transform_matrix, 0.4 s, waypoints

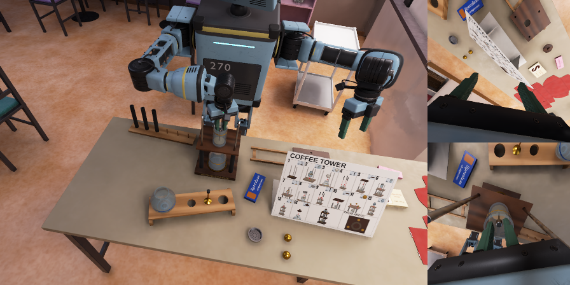R 367 -6 277, -1 0 -100, 49 -87 0, 21. L 452 444 430, 19 11 -98, -53 85 -1, 87. Base. Camera 1099 38 993, -67 -6 -74, -15 99 5
right matrix: 0.872 0.490 -0.007 0.367 0.490 -0.872 -0.001 -0.006 -0.007 -0.003 -1.000 0.277; gripper: 0.021
left matrix: -0.830 -0.525 0.189 0.452 -0.513 0.851 0.111 0.444 -0.219 -0.005 -0.976 0.430; gripper: 0.087
base: 0.000 0.000 0.000

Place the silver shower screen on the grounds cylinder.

right matrix: 0.872 0.490 -0.006 0.349 0.490 -0.872 -0.002 -0.046 -0.006 -0.001 -1.000 0.316
left matrix: -0.830 -0.525 0.190 0.452 -0.513 0.851 0.111 0.444 -0.219 -0.006 -0.976 0.430
